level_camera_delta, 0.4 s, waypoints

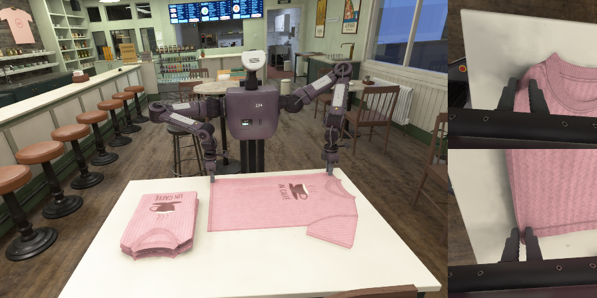R -110 727 1188, 0 100 -8, 1 -8 -100, 9. L 524 727 1197, 1 100 -9, 1 -9 -100, 19. Base. Camera 752, -3 42 91, 100 7 0

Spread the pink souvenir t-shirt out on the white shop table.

R500499500500500500510 L500499500 B500500500
